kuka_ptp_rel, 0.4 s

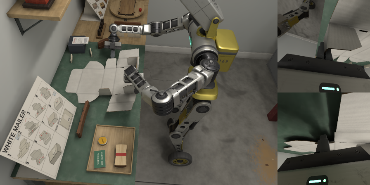R joints 52 20 -30 51 69 -89 101, 573 -165 44, 1 55 -83, -100 1 0, 0. L joints 90 48 -106 109 109 -54 144, 390 90 108, -11 -50 -86, 99 1 -12, 3. Torso joints 473. Base. Camera 351 977 1082, 1 -64 -77, -100 -6 4

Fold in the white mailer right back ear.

R: PTP_REL {A1 2.18, A2 -4.56, A3 -4.22, A4 4.17, A5 -5.73, A6 -1.20, A7 9.62}
L: PTP_REL {A1 -2.50, A2 -0.56, A3 -3.72, A4 3.00, A5 -11.62, A6 6.33, A7 5.43}
L: GRIP(0.3)
